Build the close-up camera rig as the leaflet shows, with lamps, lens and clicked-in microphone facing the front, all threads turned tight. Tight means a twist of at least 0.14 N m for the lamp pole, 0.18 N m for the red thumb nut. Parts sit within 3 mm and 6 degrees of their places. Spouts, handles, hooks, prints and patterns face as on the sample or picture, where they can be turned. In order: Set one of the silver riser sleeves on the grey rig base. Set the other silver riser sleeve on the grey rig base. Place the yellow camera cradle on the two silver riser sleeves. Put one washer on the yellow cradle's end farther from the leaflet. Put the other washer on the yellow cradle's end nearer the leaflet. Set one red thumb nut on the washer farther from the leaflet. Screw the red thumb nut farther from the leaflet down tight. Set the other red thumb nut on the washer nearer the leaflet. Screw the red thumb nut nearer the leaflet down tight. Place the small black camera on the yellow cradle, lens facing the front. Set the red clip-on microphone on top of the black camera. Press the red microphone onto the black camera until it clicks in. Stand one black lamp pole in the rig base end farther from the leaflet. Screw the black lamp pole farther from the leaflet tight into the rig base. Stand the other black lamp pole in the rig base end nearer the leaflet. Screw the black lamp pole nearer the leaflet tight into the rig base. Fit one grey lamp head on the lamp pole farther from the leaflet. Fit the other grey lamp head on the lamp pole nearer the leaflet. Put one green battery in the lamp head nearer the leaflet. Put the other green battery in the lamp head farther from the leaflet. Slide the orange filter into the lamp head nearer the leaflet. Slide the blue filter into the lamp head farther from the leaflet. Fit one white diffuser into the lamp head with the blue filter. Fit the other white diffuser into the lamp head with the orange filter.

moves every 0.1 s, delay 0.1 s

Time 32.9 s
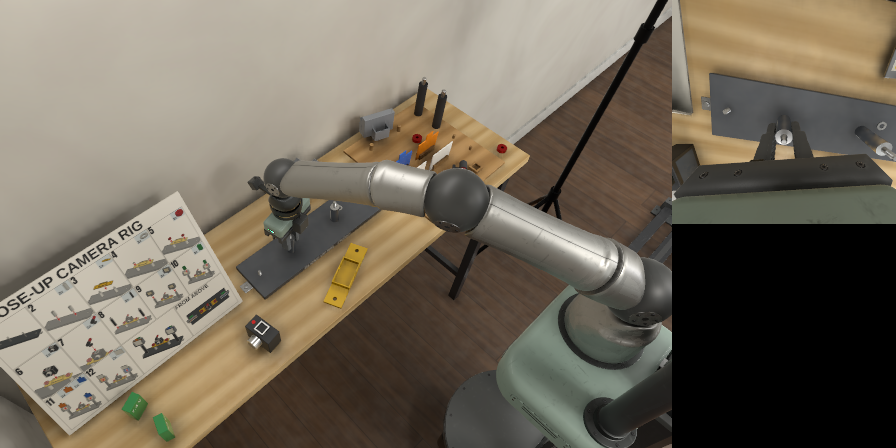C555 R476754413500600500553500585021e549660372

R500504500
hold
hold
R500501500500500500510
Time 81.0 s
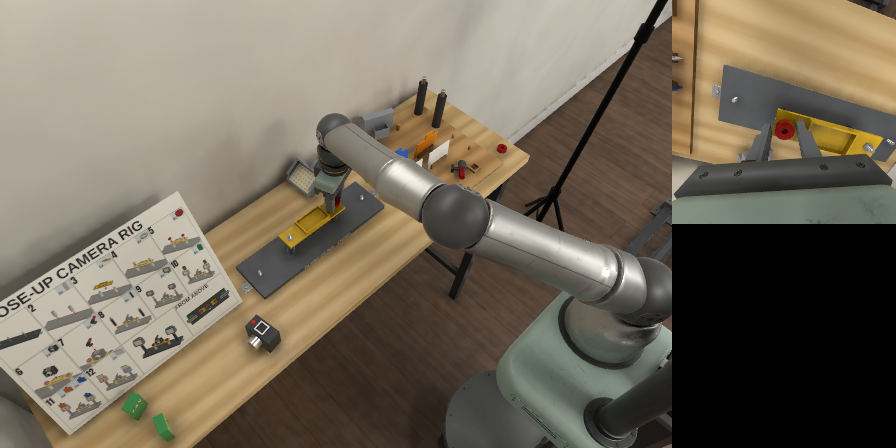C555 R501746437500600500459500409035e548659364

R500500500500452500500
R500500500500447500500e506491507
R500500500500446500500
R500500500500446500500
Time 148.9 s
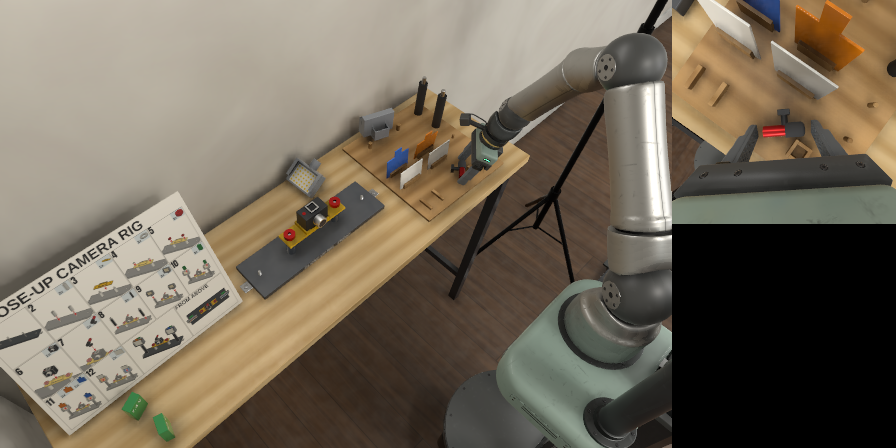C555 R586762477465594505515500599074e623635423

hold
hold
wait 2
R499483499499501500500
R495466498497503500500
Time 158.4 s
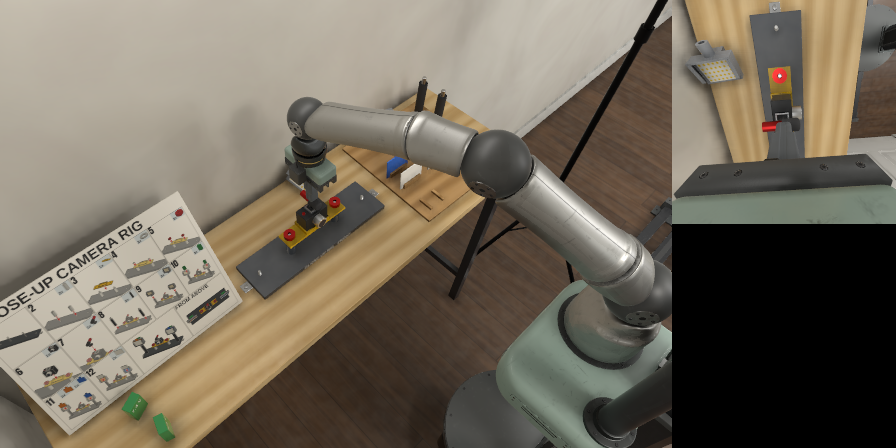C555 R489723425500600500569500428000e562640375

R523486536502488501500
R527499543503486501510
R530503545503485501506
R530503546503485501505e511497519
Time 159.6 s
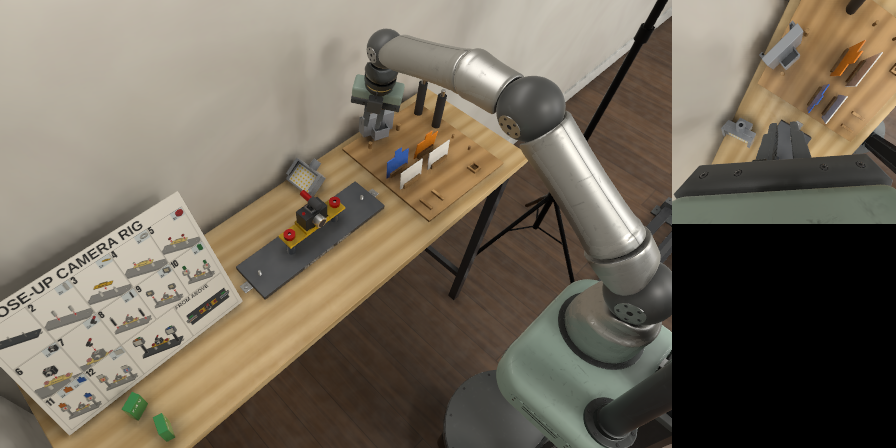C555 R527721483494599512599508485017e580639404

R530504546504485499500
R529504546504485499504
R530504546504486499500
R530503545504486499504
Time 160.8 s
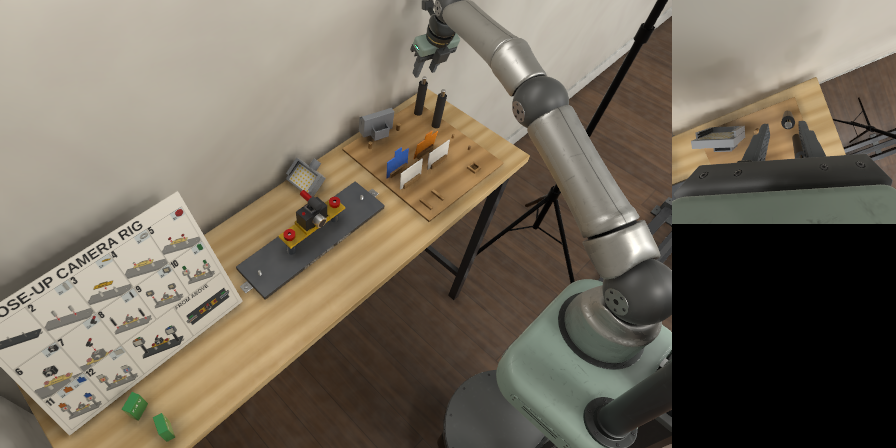C555 R562727535488597522590500544041e600669437

hold
hold
R500511500501500499500
R500522501
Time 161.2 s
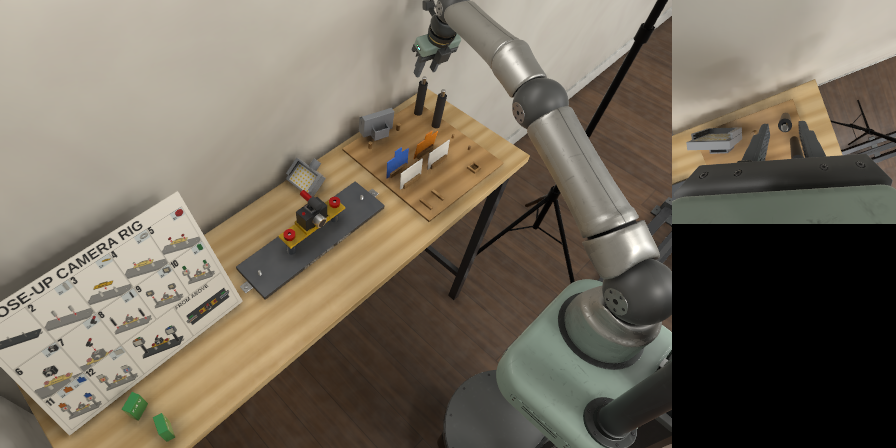C555 R563728536488597523590500544041e599668437

R500528501
R500528500
R499523500
R499518500
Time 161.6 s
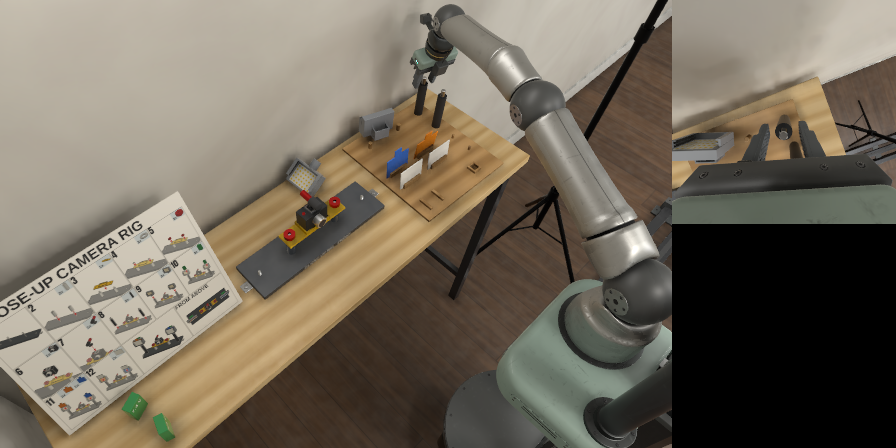C555 R563740536489597523590499544041e599671437

R500511500
R500504500
hold
hold
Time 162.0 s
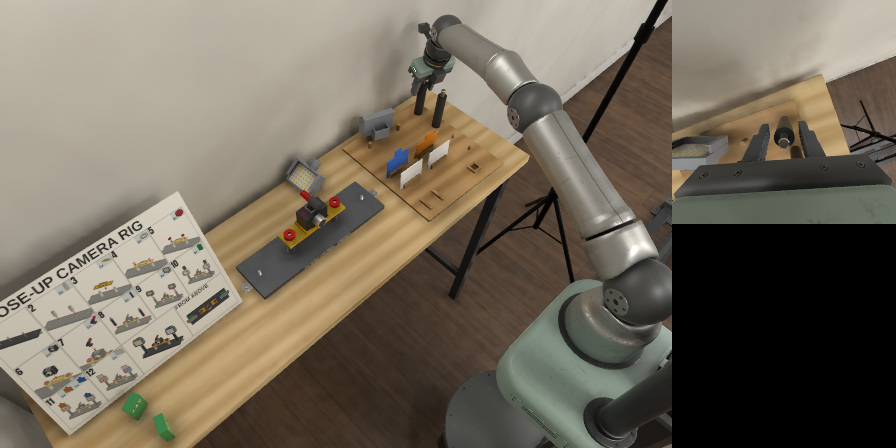C555 R562744536489597524590499544041e598673438

R500499500500500500472
hold
hold
hold
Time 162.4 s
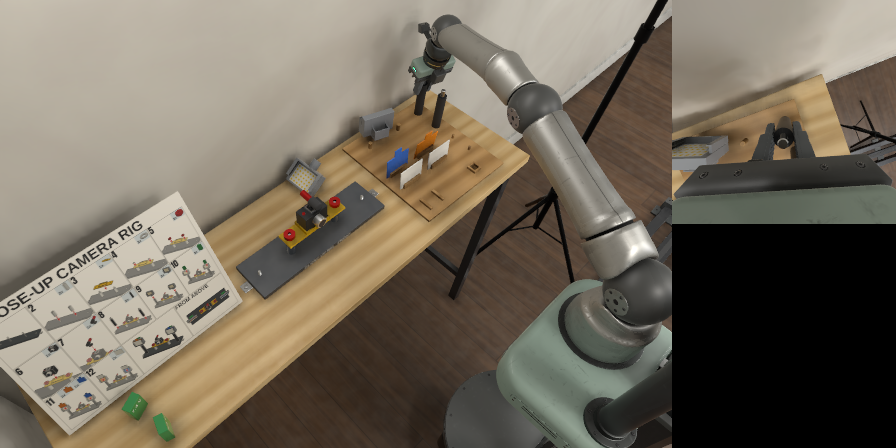C555 R562744536489597523590499544024e598673438

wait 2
R500485499
R499469496500498500500
R494459488499493499500
R488460479498487498500
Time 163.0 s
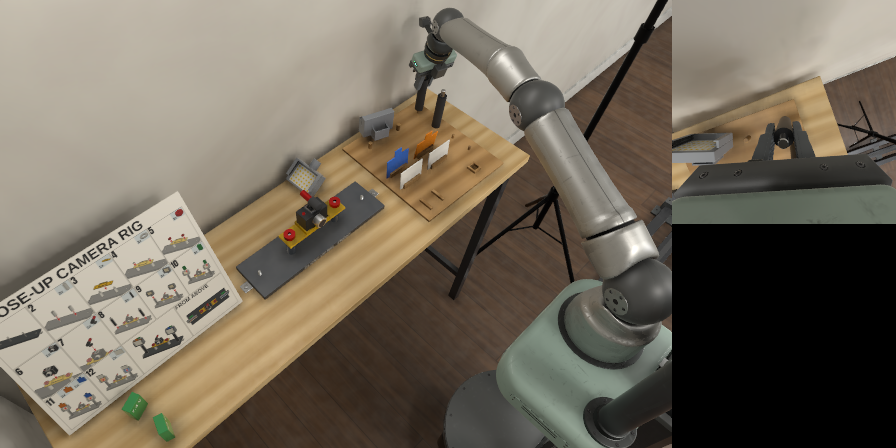C555 R562735534489597523588499547024e599666436

R483467469498481497500
R480475461498477496500
R478479458497475496500
R477481457497473497500
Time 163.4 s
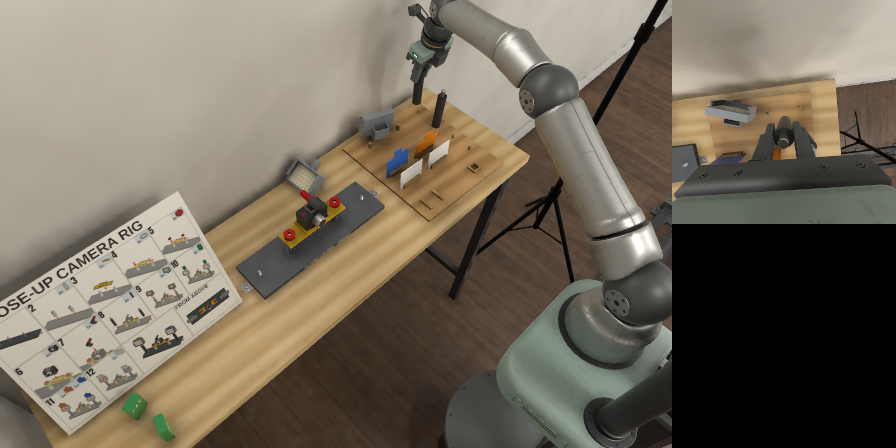C555 R554721520487598517570497571024e597651427

R477485457497473498500
R477489455497472498500
R476495455497471499500
R477500455498471500500
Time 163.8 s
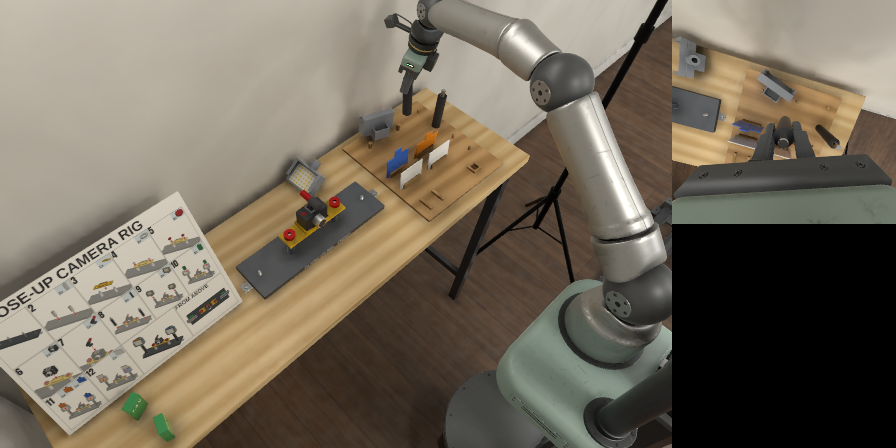C555 R543715500486599507533498594024e597640419

R477506455498472500500
R476511455498472501500e496490488
R477516457498472502500e496494491
R478519459498473503500e497497495
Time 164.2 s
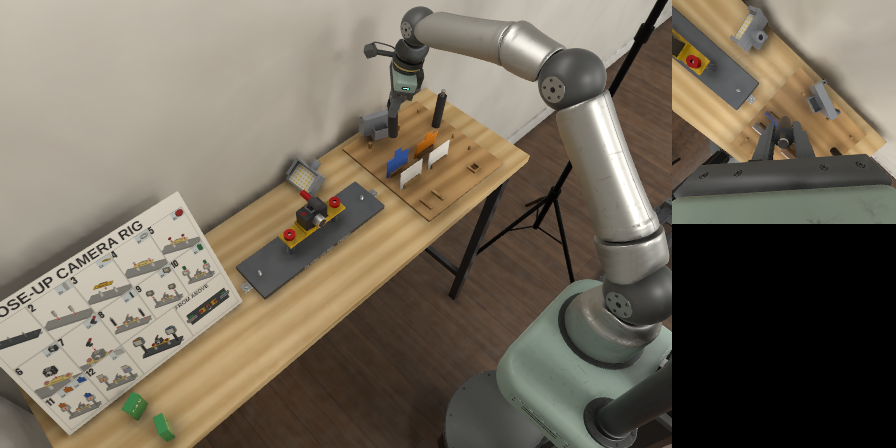C555 R533719480484599497490501599024e596635413

R479522459498474503500
R479524460498474503500
R480524461498474504500
R481523464499476505500
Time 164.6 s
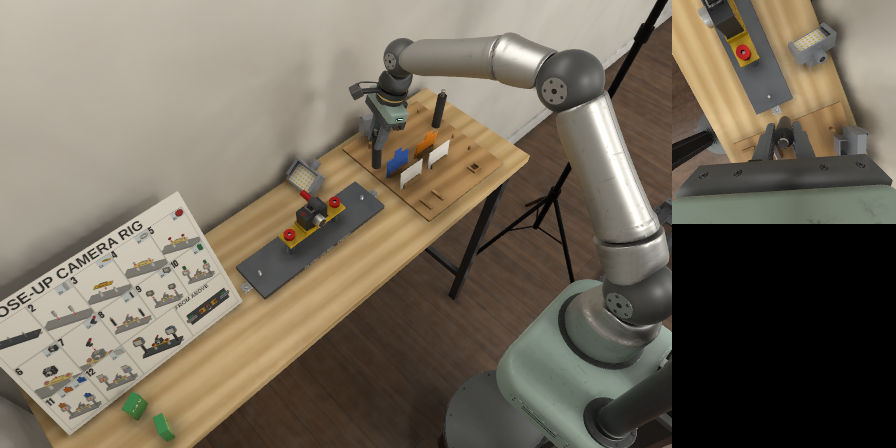C555 R523729462482598487451502587024e594636413

R486520474500483504500
R492516484499490502500
R497509493
R500502499500499500500
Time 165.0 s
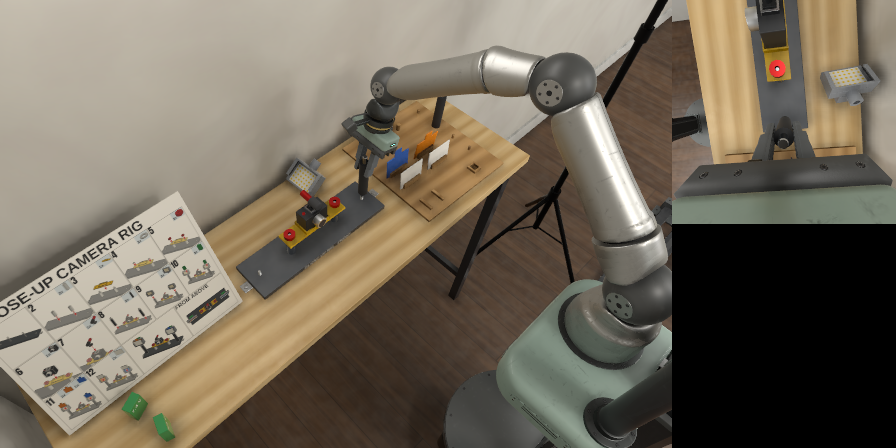C555 R518737452481597482432501573024e593638414

R500499500
hold
R500500500
R501502501
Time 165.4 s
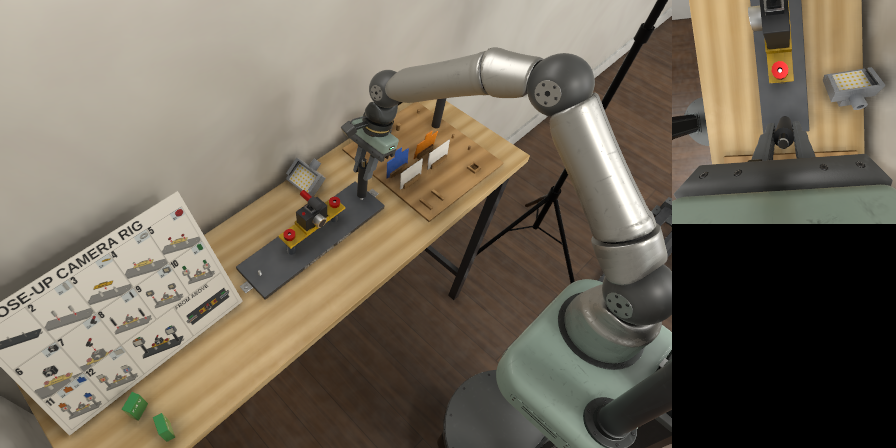C555 R518737452482597482432500573024e593638414

R501504501
R500505501
R500505500
R500505500
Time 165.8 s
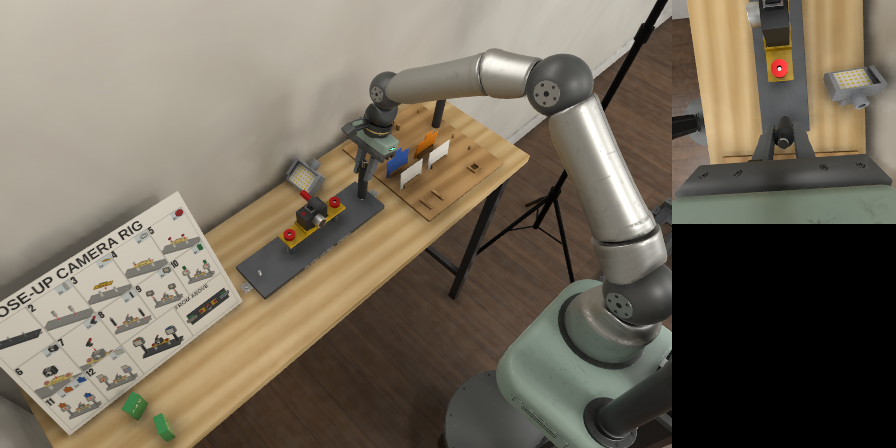C555 R518739452481597482432500573024e592639415

R500505500
R500504500
R500500500
hold
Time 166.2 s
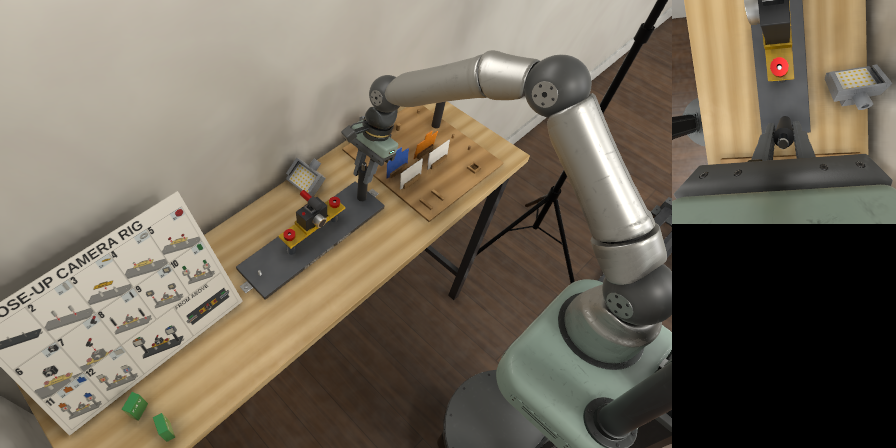C555 R518741452481597482432500573024e592639415

hold
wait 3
R500500501500503500500
R500500501500517500500
R499500501500531500500
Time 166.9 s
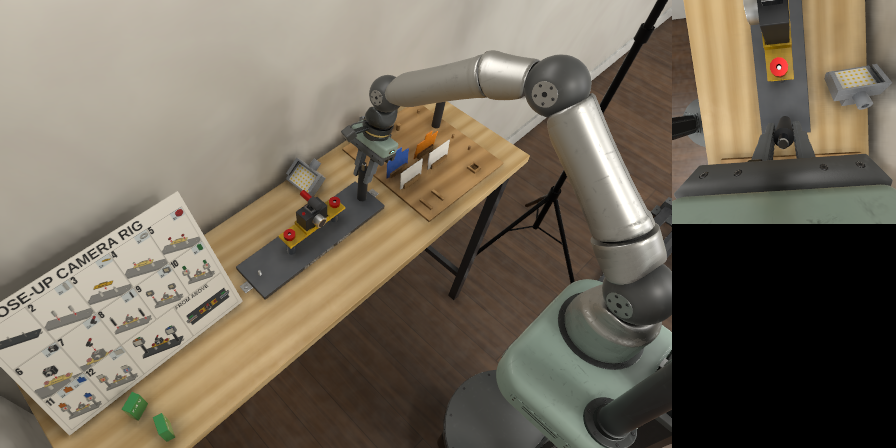C555 R518741452480597483436500577024e592638414

R499500502500538500500
R500500502500539500500
R500500502500539500500
R500500502500536500500
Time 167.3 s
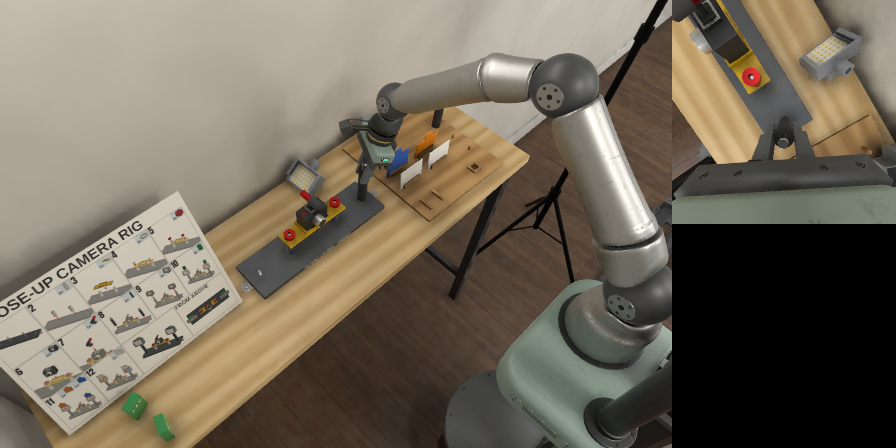C555 R518741453474597497488500599024e590632405

R500500501500522500500
hold
R500500501500501500500
hold
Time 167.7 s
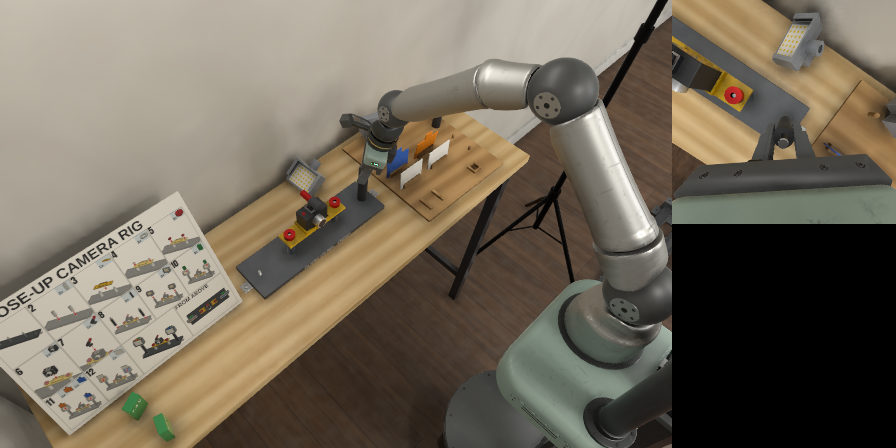C555 R518741453474597504515500599024e588631402

R500500500500500500510
R500500500500500500509
R500500500
hold
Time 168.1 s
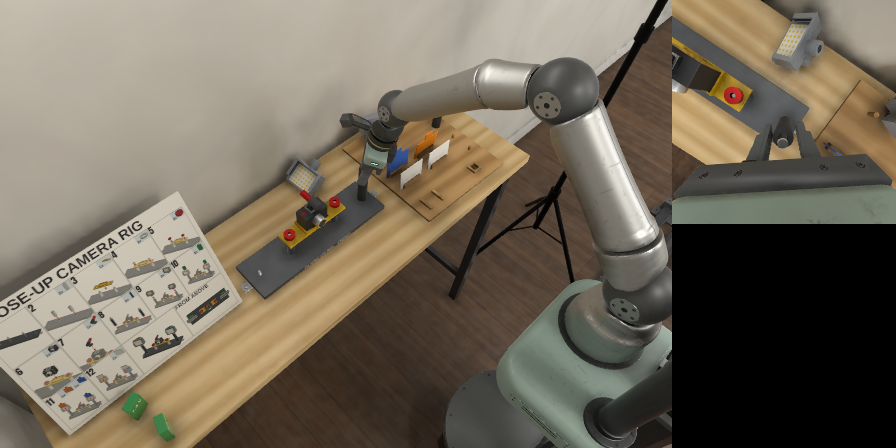C555 R518741453474597504515500599033e588631402

R500500500500500498500
R501500500498500491500
R502500499497500484500
R502501499498500483500
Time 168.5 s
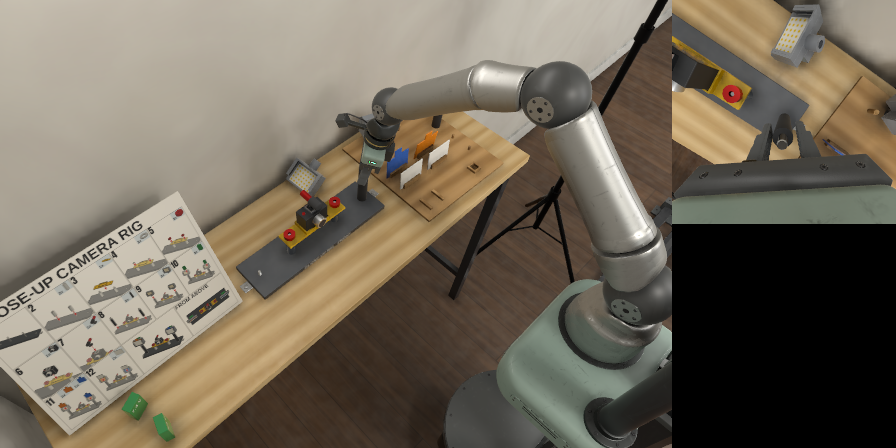C555 R518741453487599502515501599033e582634400

R502500500499500486478
R502500500499500492500
hold
hold
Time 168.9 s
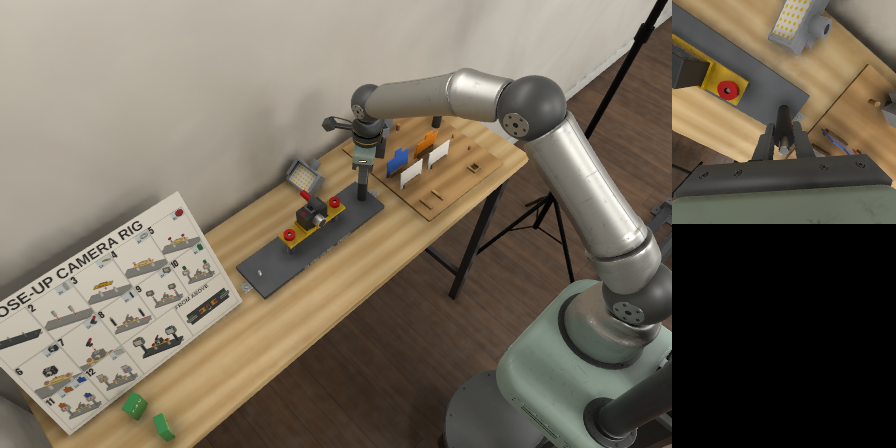C555 R519741453500600500516500599024e577638400

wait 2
R500500500500522499500
R500500500500544499500
R500500500500551500500
R500500500500552500500
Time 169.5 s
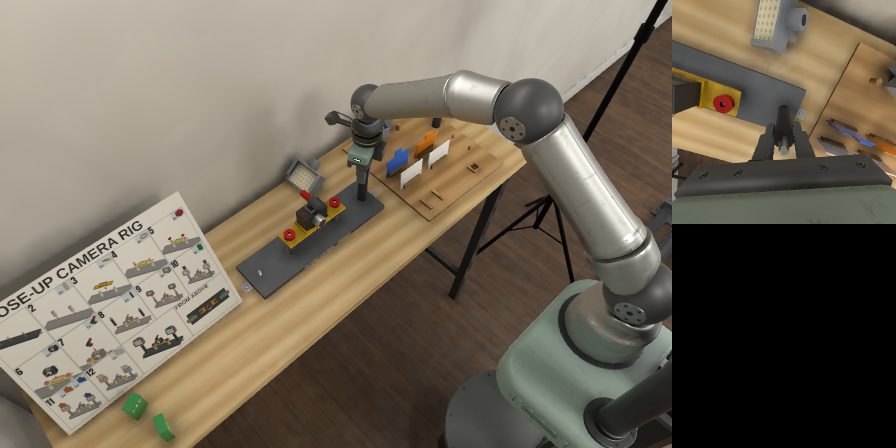C555 R519741453500600500555500583024e575638396

R500500500500552499500
R500500500500552500500
R500500500500552500500
R500500500500552500500e487506487
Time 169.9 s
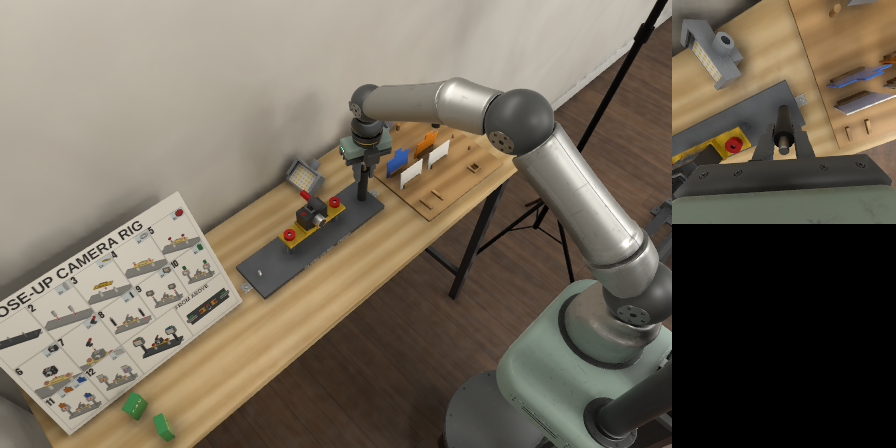C555 R519741453500600500598500518024e570639391

R500500500500552500500
R500500500500552500500
R500500500500552500500
R500500500500552500500
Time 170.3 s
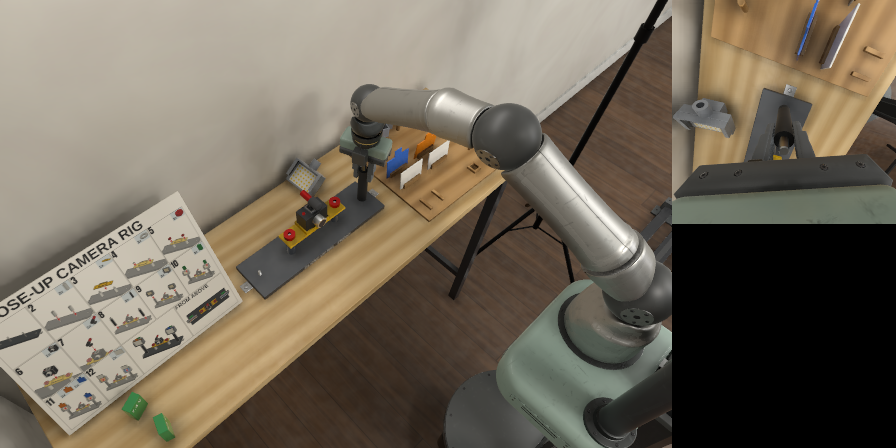C555 R519741453500600500582500442024e565642386

R500500500500552500500
R500500500500551500500
R500500500500552500500
R500500501500552500500
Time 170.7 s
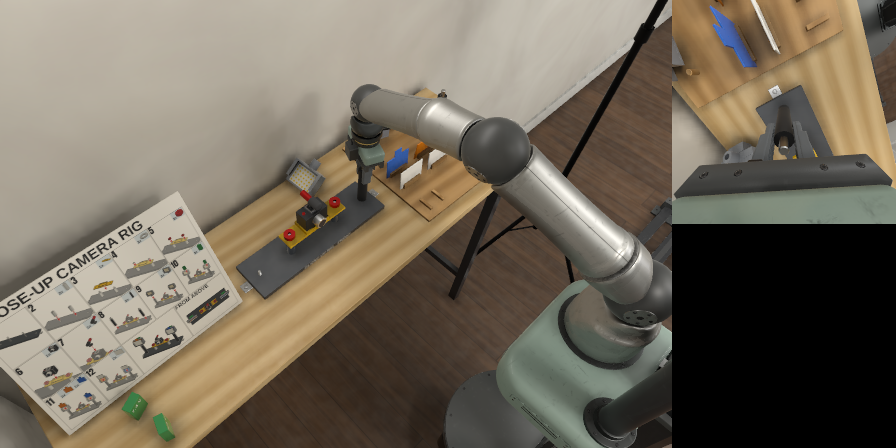C555 R519741453500600500516500401024e561645382

R500500501500552500500e488511489
R500500500500548500500
R500500500500530500500
hold
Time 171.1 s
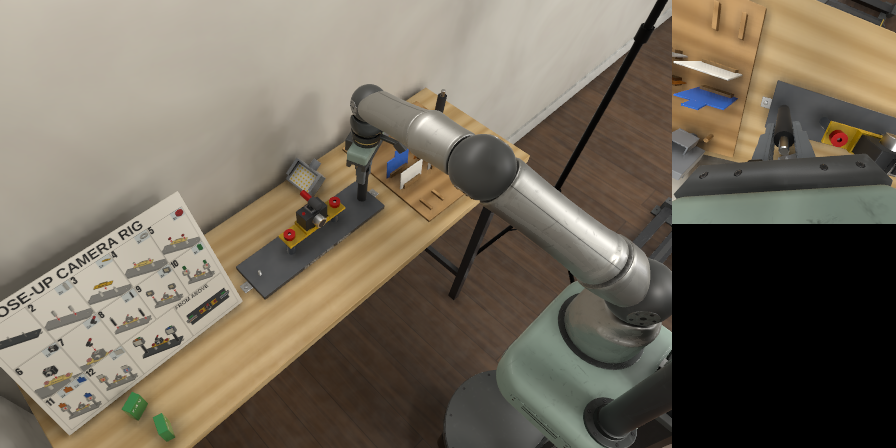C555 R519741453500600500446500416024e557649378

hold
hold
R500500501500500500510
R500500501500500500509
